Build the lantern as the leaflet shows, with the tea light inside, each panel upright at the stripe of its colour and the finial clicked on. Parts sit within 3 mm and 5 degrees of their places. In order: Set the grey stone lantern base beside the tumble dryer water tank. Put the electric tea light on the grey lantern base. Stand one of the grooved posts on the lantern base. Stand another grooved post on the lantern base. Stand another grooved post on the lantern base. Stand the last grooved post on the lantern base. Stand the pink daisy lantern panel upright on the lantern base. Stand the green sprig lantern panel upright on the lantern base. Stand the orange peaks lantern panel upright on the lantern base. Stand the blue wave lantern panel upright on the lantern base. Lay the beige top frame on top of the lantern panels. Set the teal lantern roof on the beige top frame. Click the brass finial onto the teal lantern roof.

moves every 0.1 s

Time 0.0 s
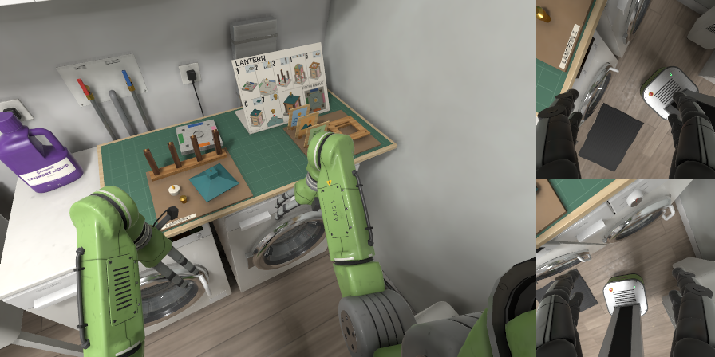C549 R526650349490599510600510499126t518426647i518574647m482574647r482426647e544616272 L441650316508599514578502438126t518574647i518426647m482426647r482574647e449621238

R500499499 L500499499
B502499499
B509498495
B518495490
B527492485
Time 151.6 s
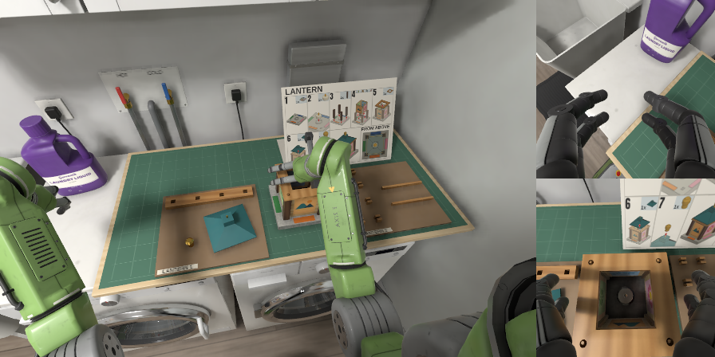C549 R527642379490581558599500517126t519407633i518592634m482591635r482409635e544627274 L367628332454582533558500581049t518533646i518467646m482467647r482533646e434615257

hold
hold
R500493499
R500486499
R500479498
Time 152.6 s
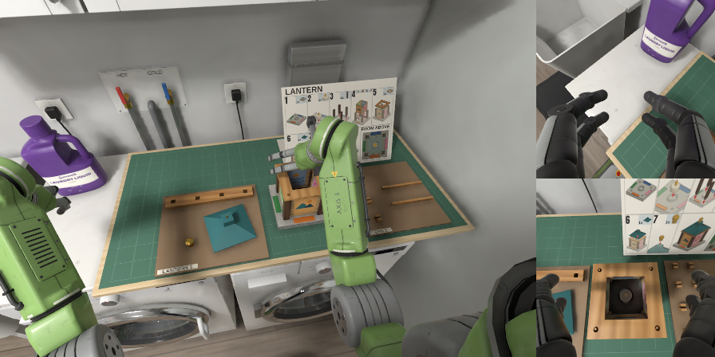C549 R527629379490581558599500517126t519407633i518592634m482592634r482407634e543622278 L367628332454582533558500581049t518533646i518467646m482467647r482533646e434615257

hold
hold
R501499499
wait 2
Rt500503503i500498502m500498502r500502502
Rt500509507i500492506m500492506r500508506
Rt500515511i500485510m500485510r500515510
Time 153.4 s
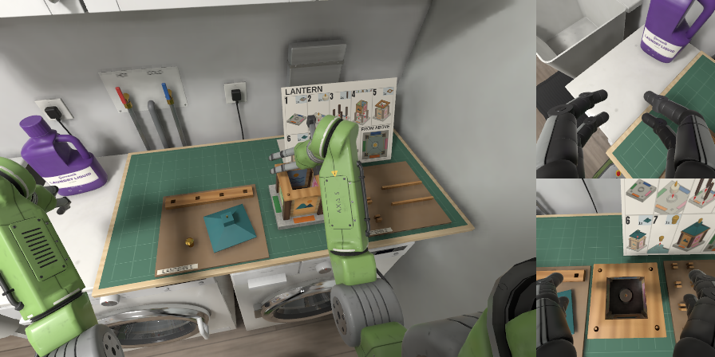C549 R527629379490581558599500517126t519413638i518588638m482588638r482411638e543621279 L367628332454582533558500581049t518533646i518467646m482467647r482533646e434615257

Rt500516510i500484510m500484510r500516510
Ri500488507m500488507r500512507
hold
hold
hold
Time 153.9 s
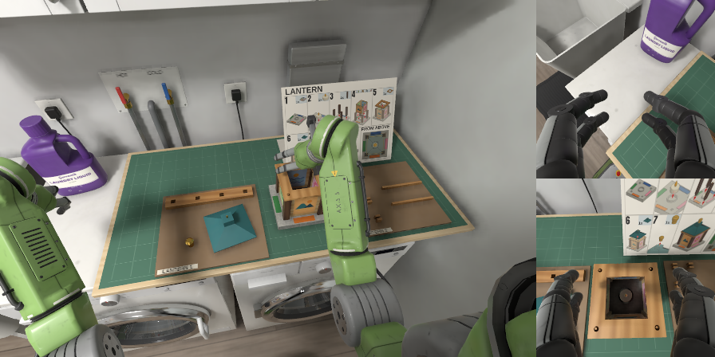C549 R527629379490581558599500517126t519427647i518574646m482574646r482426646e543621279 L367628332454582533558500581049t518533646i518467646m482467647r482533646e434615257

R495499496t500502500i500496500m500497500r500503500
R488500492501499500500t500508500i500491500m500491500r500509500
R480500488500498500500t500511500i500488500m500488500r500512500
R472500484499497500500t500510500i500488500m500488500r500511500
R463501480499496500500t500508500i500488500m500489500r500511500
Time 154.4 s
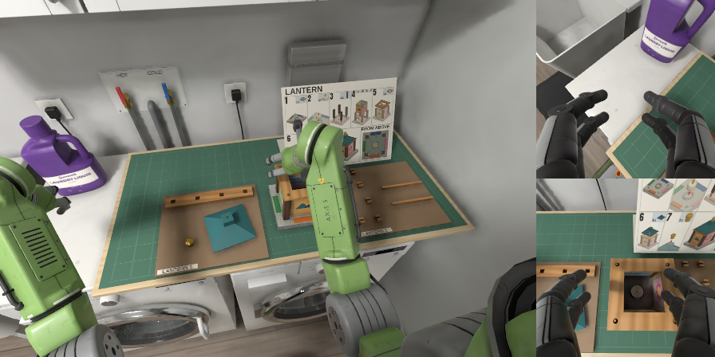C549 R516629373489581558598499520105t519439647i518560647m482560647r482439647e541622276 L367628332454582533558500582049t518533646i518467646m482467647r482533646e434615257

R458503476499495500500t500506500i500488500m500489500r500511500
R454504475499495500500t500505500i500488500m500488500r500511500
R453505475498494500500t500506500i500488500m500489500r500511500
R452508475498494500500t500507500i500488500m500488500r500511500
R453511475498494500500t500508500i500495500m500490500r500511500
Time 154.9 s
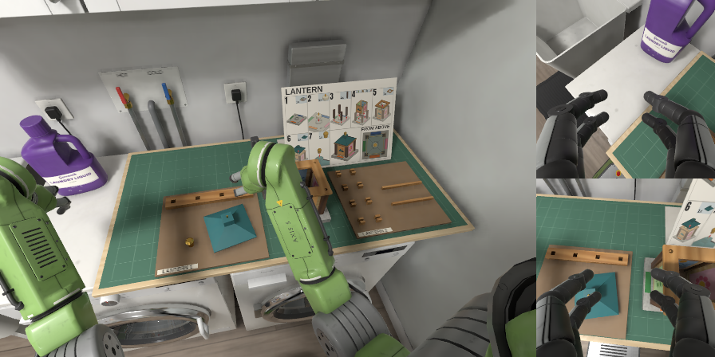C549 R491633360484582554595499530077t519449647i518542647m482543647r482456647e535623271 L367628332454582533558500582049t518533646i518467646m482467647r482533646e434615257

R454515477498494500500t500509500i500495500m500495500r500505500
R457519479499494501500t500509500i500497500m500497500r500504500
R467523484499495501500t500509500
R477525490499496500500t500505499i500488498m500488498r500513498
R488521496t500501500i500499500m500499500r500501500
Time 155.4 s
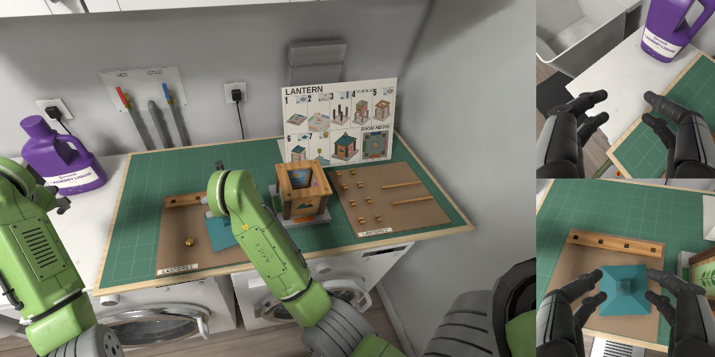C549 R472644352480584551593499538057t519461647i518534646m482534646r482466646e531626269 L367628332454582533558500582049t518533646i518467646m482467647r482533646e434615257

R496516499t500501500
R500510500
R501505499
hold
R501500499
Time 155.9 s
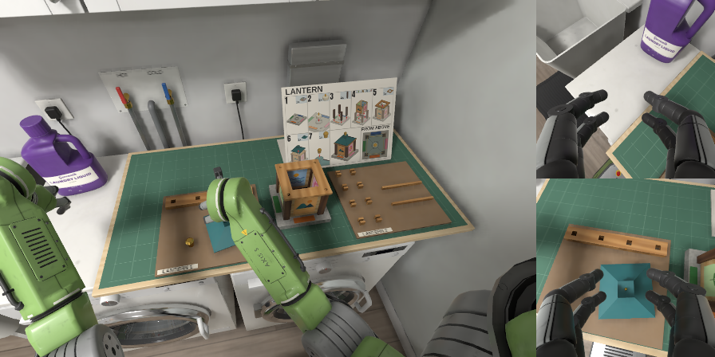C549 R471648352480584551593499538060t519462647i518537647m482538647r482462647e531628268 L367628332454582533558500581049t518533646i518467646m482467647r482533646e434615257

hold
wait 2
R501504501t500503500i500497500m500497500r500503500
R500510502500499501500t500505500i500495500m500495500r500505500
R500516503t500505500i500495500m500495500r500505500
R499519503t500505500i500495500m500495500r500505500
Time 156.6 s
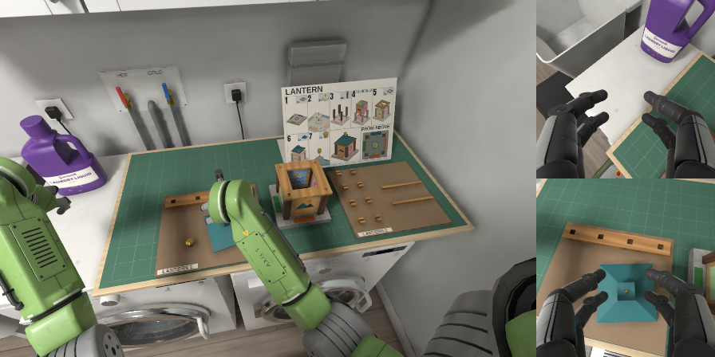C549 R471653353479584551592500539052t519466647i518534647m482534647r482466647e532629268 L367628332454582533558500581049t518533646i518467646m482467647r482533646e434615257

R499517503t500506498i500491498m500491498r500509498
R500513502t500502500i500498500m500498500r500502500
R501507501
R501503500r500498501
hold
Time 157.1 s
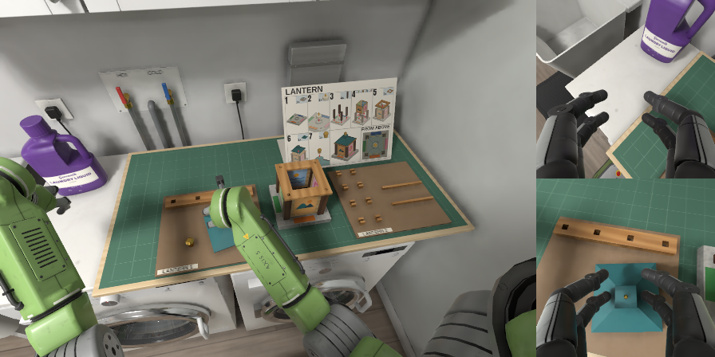C549 R470659355479584551592500539045t519469647i518530647m482530647r482470647e532631268 L367628332454582533558500581049t518533646i518467646m482467647r482533646e434615257

hold
hold
Rt500506500i500494500m500494500r500506500
Rt500512500i500489500m500489500r500512500
Rt500504500i500498500m500497500r500503500
Rt500509497i500488496m500487496r500513496
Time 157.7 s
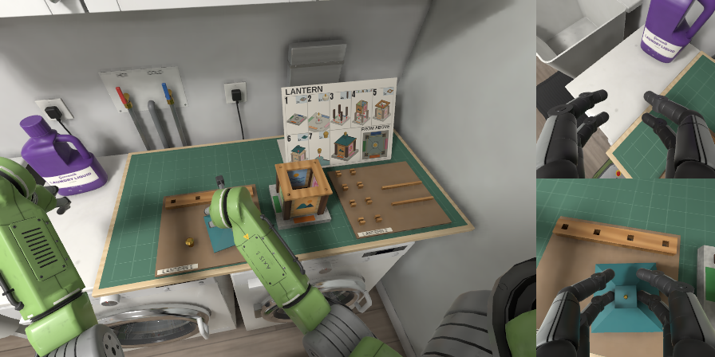C549 R470659355479584551592500539031t519477647i518524647m482524647r482476647e532631268 L367628332454582533558500581049t518533646i518467646m482467647r482533646e434615257

Rt500517493i500475490m500475490r500525490
Rt500526489i500464483m500463482r500537482
Rt500520491i500471485m500463481r500538481
Rt500508496i500487494m500467484r500533484
Rt500502499i500497499m500475490r500525490
Rt500495502i500506503m500484495r500516495
Rt500489504i500515506m500495499r500505499
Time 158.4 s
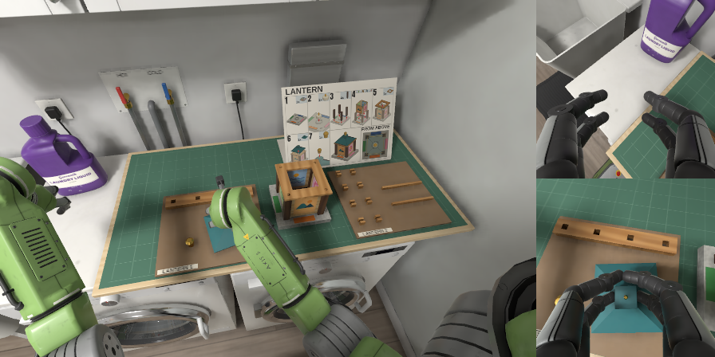C549 R470659355479583551592500539000t519491642i518504640m482521646r482479646e532631268 L367628332454582533558500581049t518533646i518467646m482467647r482533646e434615257

Rt500489503i500515505m500496499r500504499
Rt500497501i500505502m500489497r500510497
Rt500507498i500491497m500482494r500518494
Rt500515494i500480491m500472488r500528488
Rt500515493i500479489m500469485r500531485
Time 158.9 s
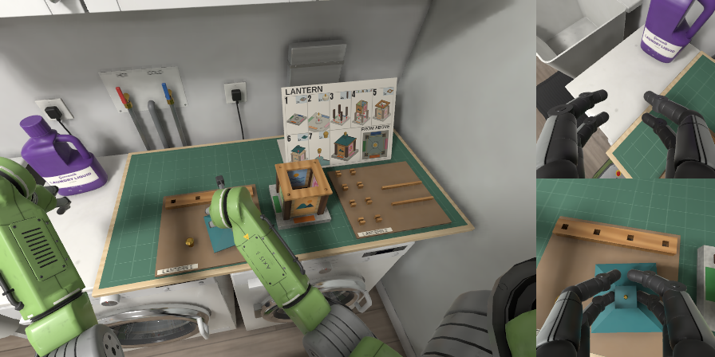C549 R470659355479584551592500539001t519489642i518507641m482521646r482479646e532631268 L367628332454582533558500581049t518533646i518467646m482467647r482533646e434615257

R501499499t500507497i500490495m500473488r500527488
R501495499t500498501i500502501m500482493r500519493
R501488499t500491504i500512505m500492498r500508498
R502479499t500489504i500515506m500496499r500504499
R502472500500501500500t500494502i500508504m500491498r500509498
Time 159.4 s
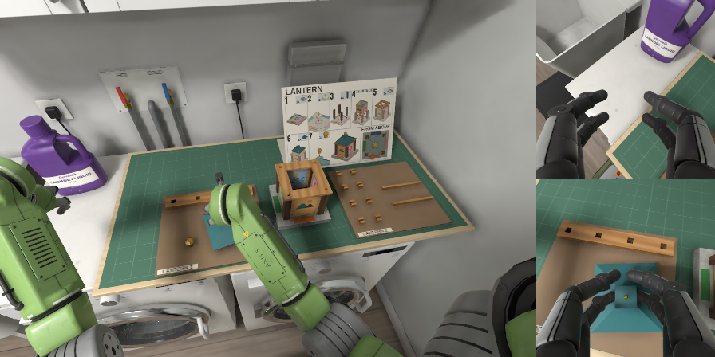C549 R471654355478583551592500539012t519484645i518512643m482522646r482478647e532630268 L367628332454582533558500581049t518533646i518467646m482467647r482533646e434615257

R505465501500502500500t500503499i500496499m500484495r500516495
R507458502500504500500t500511496i500485493m500477491r500523491
R513454504500505500500t500512496i500484493m500475490r500525490
R519453507500505500500t500506497i500492496m500478491r500522491
R526457510500504499500t500491504i500514506m500497500r500503500
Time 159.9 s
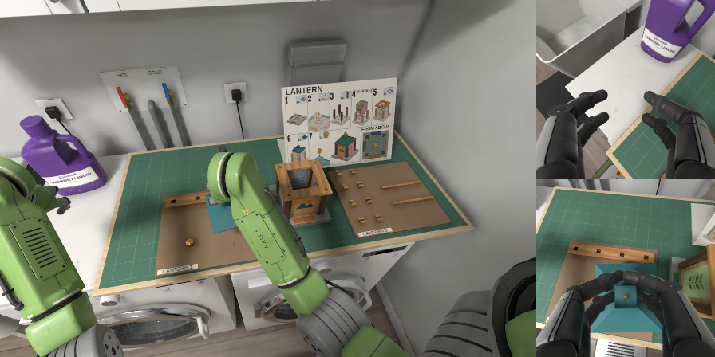C549 R476633357482583552595500533000t519491642i518504640m482521646r482479646e529622273 L367628332454582533558500581049t518533646i518467646m482467647r482533646e434615257

R533463513499505499500m500496500r500504500
R540472516499505500500i500513506m500495500e508482509 Le500501501
R544480518500505500500r500506499
R546487518500505500500i500502501m500493499r500507499
R547491518500505499500m500492498r500508498
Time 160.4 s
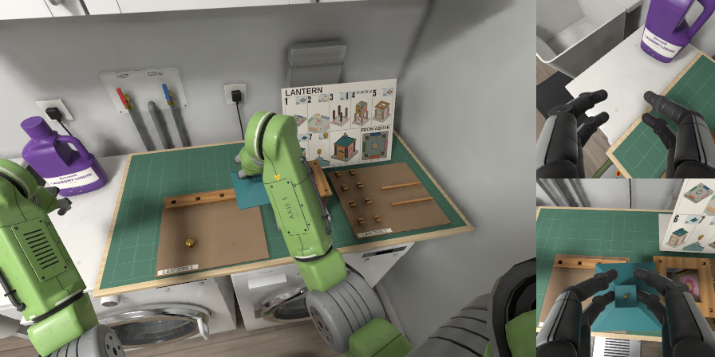C549 R496620366486584553597501524020t519482646i518518647m482522648r482478648e533615278 L367629332454582533558500581049t518533646i518467646m482467647r482533646e434616257

R546494518500504499500m500491498r500509498
R543496517501504500500
R535499514501504500500m500490497r500510497
R526503510m500489497r500511497
R515507505
